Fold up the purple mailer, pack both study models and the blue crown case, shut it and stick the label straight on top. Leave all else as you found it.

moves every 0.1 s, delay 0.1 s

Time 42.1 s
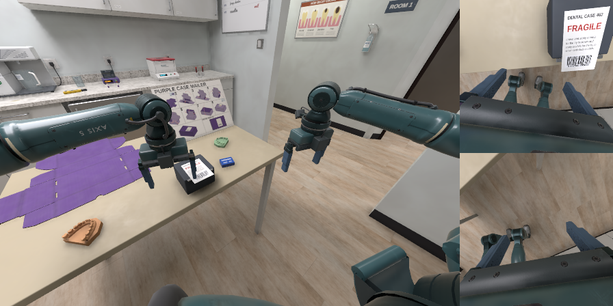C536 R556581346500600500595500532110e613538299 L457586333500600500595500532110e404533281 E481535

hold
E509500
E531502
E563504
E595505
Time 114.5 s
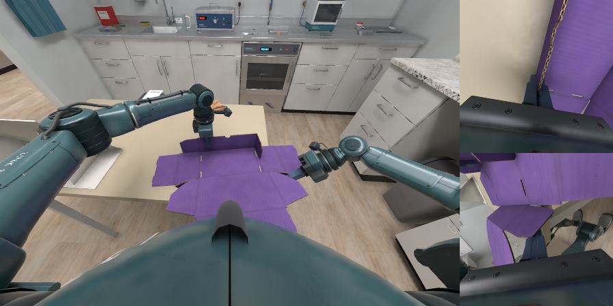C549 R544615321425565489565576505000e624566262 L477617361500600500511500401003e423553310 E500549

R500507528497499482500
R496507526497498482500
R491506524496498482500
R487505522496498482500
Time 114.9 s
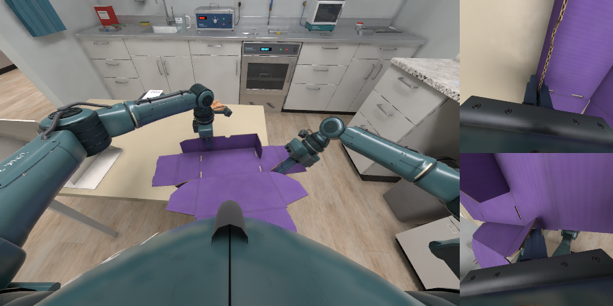C549 R543618333444582484582557503000e615568277 L477617361500600500511500401003e423553310 E500549

R481503519496497482500
R477502514497497483500
R473501508497497484500
R471501502498497485500
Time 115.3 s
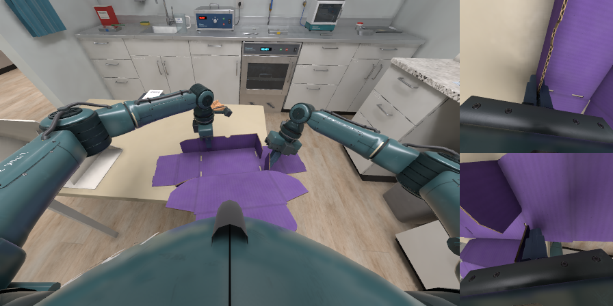C549 R535619340468592478594533504000e601567293 L477617361500600500511500401003e424553310 E500549

R470500494498497489500
R472500487499498493500
R477501480499499496500e491499505
R483500476500499497500
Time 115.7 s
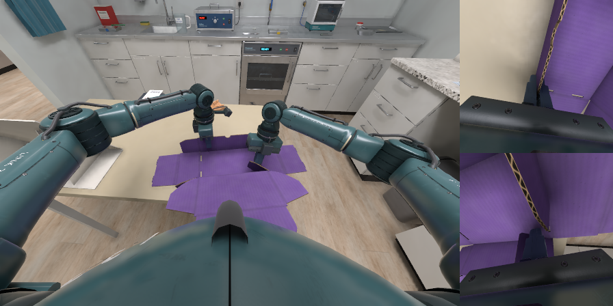C549 R523619336484595475598518507000e588566301 L477617361500600500511500401003e424553310 E500549

R491500485
R499501498
R509502514
R519501527501500500500
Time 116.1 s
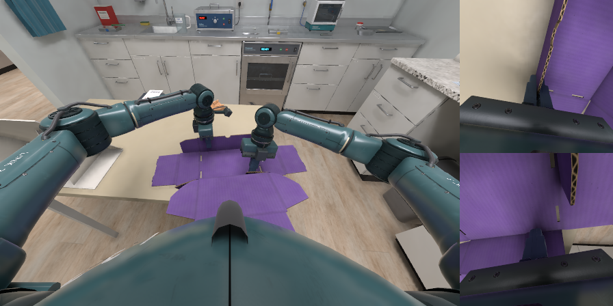C549 R520619332486596475598516508000e588565302 L477617361500600500511500401003e424553310 E500549

R530500525506500499500
R535499516511497498512
R526494510511484498500
R512488508510472497515
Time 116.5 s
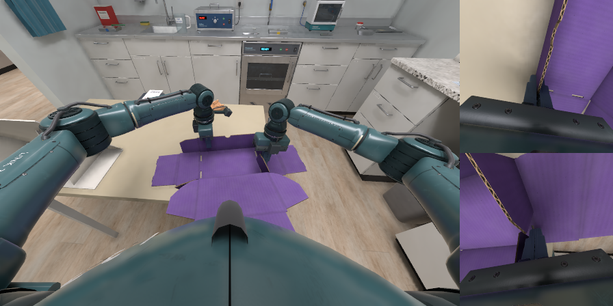C549 R533618341489598485598513514004e593563300 L477617361500600500511500401003e423553310 E500549

R505486507509467497500
R505486506508466497510
R504485505508465498500e504486502
R502484503506465499513e504485502
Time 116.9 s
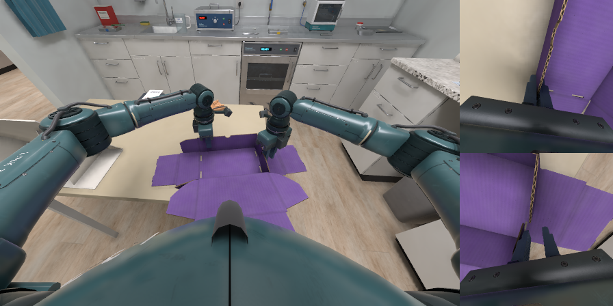C549 R535612343498600495579504561025e595559300 L477617361500600500511500401003e423553310 E500549

R501483502505465499500
R499483500503465499515
R498482499502465500500
R497483498501466500517
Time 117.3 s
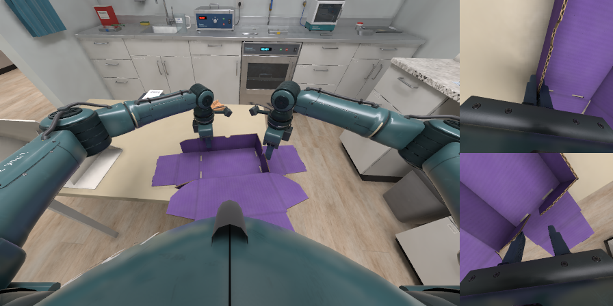C549 R536604343501600502536498593048e597553301 L477617361500600500511500401003e424553310 E500549

R497485498501469500500
R496488498501474500518
R494494499501483500500
R493499500500491500517
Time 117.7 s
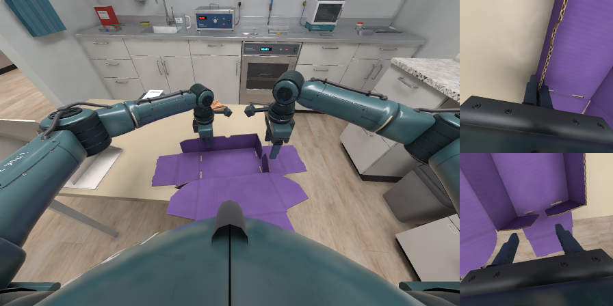C549 R534597342500600504493496600075e597550301 L477617361500600500511500401003e423553310 E500549

R492503500
R492505500
R495504500
hold
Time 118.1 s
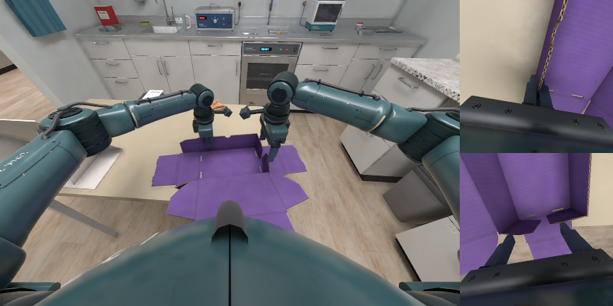C549 R531599341500600503488497599088e595550302 L477617361500600500511500401003e424553310 E500549

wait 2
R499504500
R498509500
R498511500
R498509501
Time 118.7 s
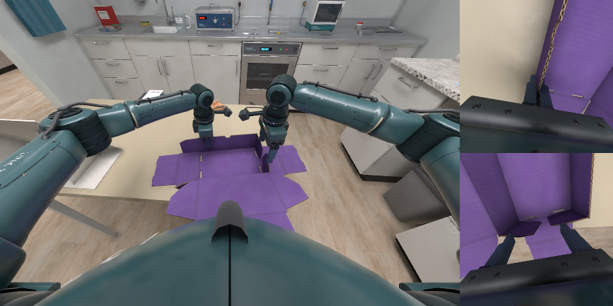C549 R530600341500600504489496599088e595551302 L477617361500600500511500401003e423553310 E500549

R498507504
R499507507
R499507508
R499507509
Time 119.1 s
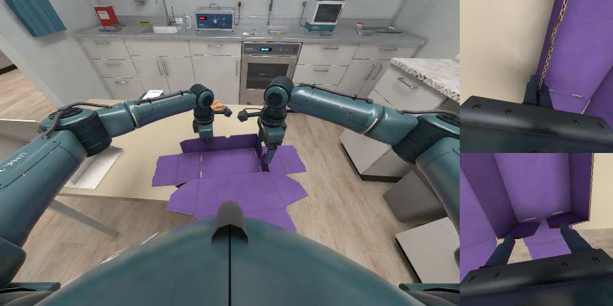C549 R530602343500600503489497599088e593552303 L477617361500600500511500401003e424553310 E500549

R500507509
R500508508
R499508508500500499500
R499509507499500499500
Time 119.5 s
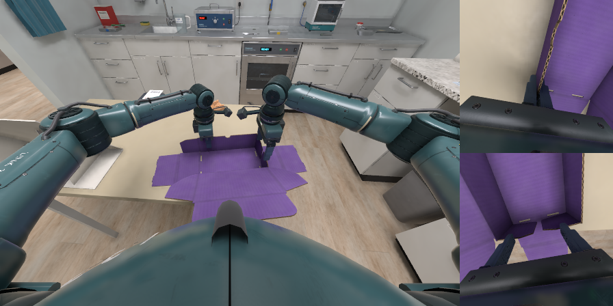C549 R529602346500600503489497599087e591552304 L477617361500600500511500401003e424553310 E500549

R500512504498500500500e496501502
R500513501
R500513499
hold
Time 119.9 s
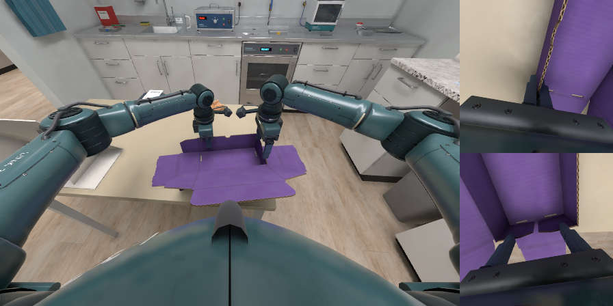C549 R529603349500600500489500599086e589551305 L477617361500600500511500401003e424553310 E500549

hold
L498507501501500500527
hold
hold
R500513498499500500500
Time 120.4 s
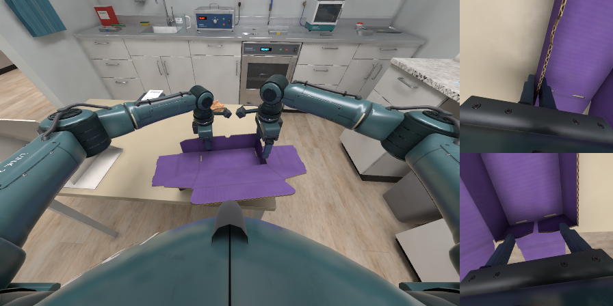C549 R529603349500600501489499599087e589551305 L477618361500600500511500401015e423553310 E500549

hold
hold
L500488502e499489502
L500467502
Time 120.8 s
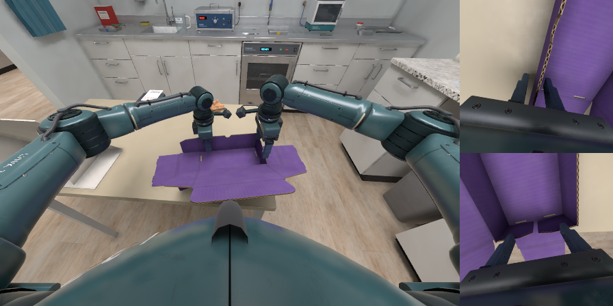C549 R529603349500600501489499599087e589551305 L477618361500600501511501401030e423553310 E500549

L498458502499495500500
L495466502498488499497
L491481503498481498500
L488492504498476497496
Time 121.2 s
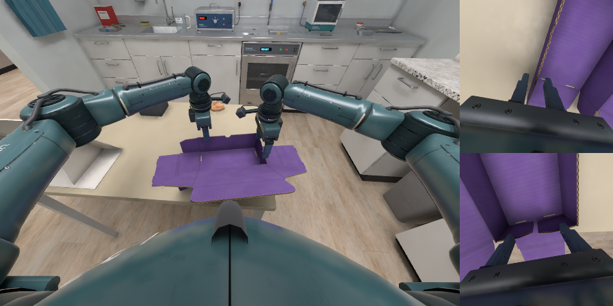C549 R529603349500600501489499599087e589551305 L476603362501600500520500402027e421546311 E500549

L487498504497473497492
L486500504497473497500
L486500504497473497496
L487501504498473497500e488498496
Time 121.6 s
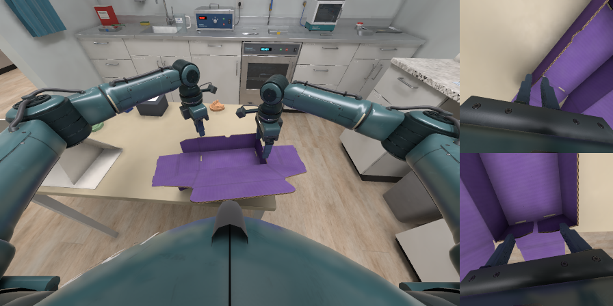C549 R529603349500600501489499599087e589551305 L470601363505600498556496417019e417546309 E500549

L487501504498472497497
L487500505497472497500
L487500505497473497500
L487500505498473497500
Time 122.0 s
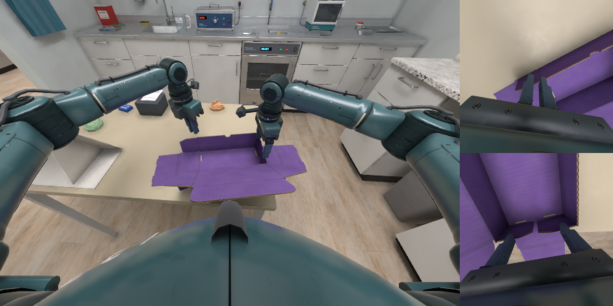C549 R529603349500600501489499599087e589551305 L464600365511599498585490449012e412546307 E500549

L487501504498472497488
L486502504497473497500
L488507504497475497500
L490516503498479498500
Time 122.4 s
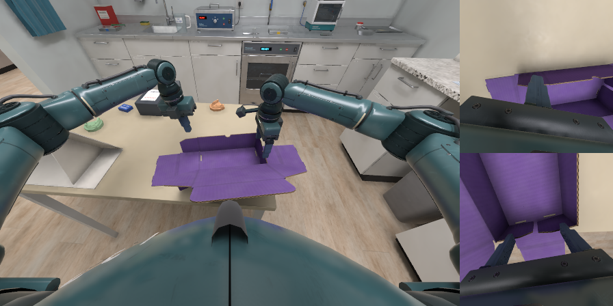C549 R529603349500600501489499599087e589551305 L458600366515599501598485488000e407547305 E500549

L494530501499485499500e495511495
L498543499e499516496
L500542493500499500500e497517494
L499528483
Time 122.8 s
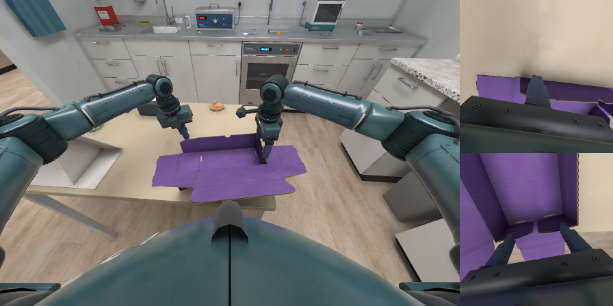C549 R529603349500600501489499599087e589551305 L455612366517599502598483511000e405553303 E500549

L500513476
L504505472
L512502472
L521501476
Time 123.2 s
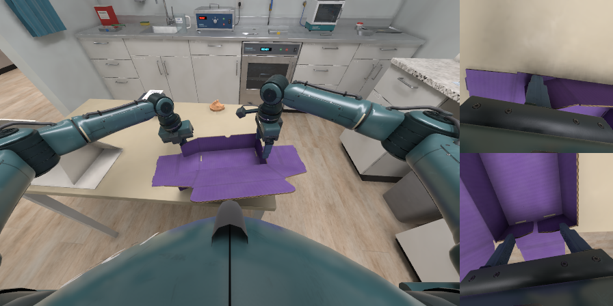C549 R529603349500600501489499599086e589551305 L456620356517599503598483511000e399556298 E500549

L527501483
L531501491
L532501499e520500513
L531501508e525500515
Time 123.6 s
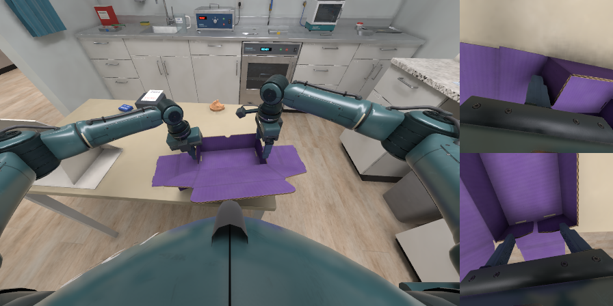C549 R529603349500600501489499599087e589551305 L466620348517599503598483511000e401558299 E500549

L528500517e528500515
L522500524
L515500522
hold
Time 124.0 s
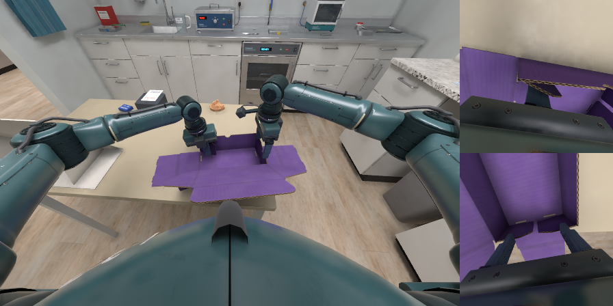C549 R529603349500600501489499599087e589551305 L478620355517599502598483511000e413558305 E500549

L497501497
R501513497 L489501484500500499500
L481501479500500497500
L477501483501500494500
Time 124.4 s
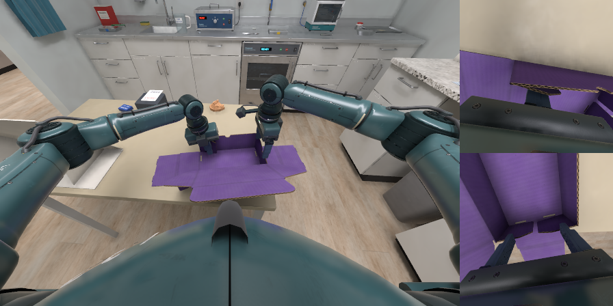C549 R529603349500600502489498599087e589551305 L478620353517598503598483511000e411558305 E500549

L476501490501500491500
L478501496501500489500
L485501499500500490500
L494501500
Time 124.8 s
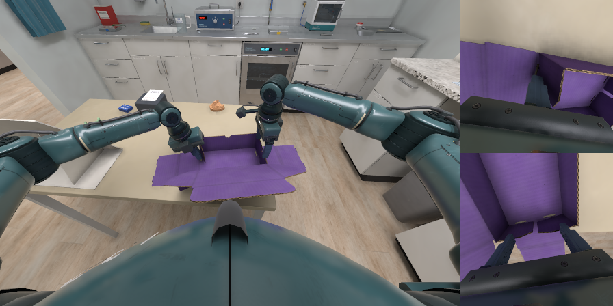C549 R529603349500600502489498599087e590551305 L468620348530595505595470510000e397560296 E500549

hold
L500501501500500500500
hold
hold
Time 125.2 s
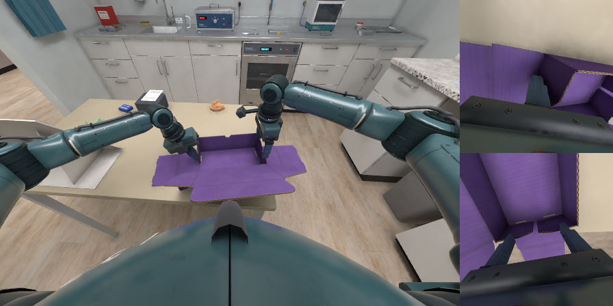C549 R529603349500600502489498599087e590551305 L466620348534594504593466511000e395560293 E500549

hold
hold
L501501502
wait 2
L500501501
hold
L498501499500500499500
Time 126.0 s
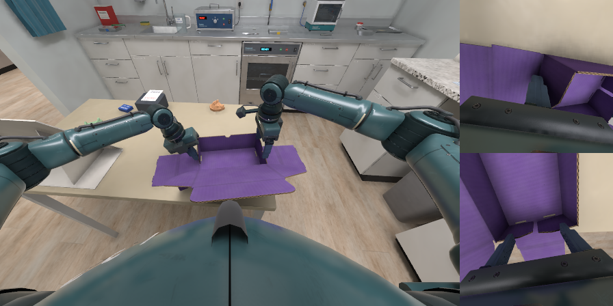C549 R529603349500600502489498599087e590551305 L466620348534594504593466510000e395560294 E500549

L487498488501500493500
L476495475502500486500e462498463
L471494469502500482500e458495453
L472494467502500482500
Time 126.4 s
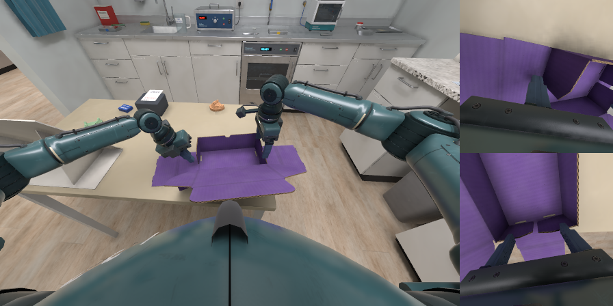C549 R529603349500600502489498599087e590551305 L461619342544590506589456510000e386560285 E500549

L479496462501500483500
L487497456501500484500
L493498453502501485500
L497499452501501486500
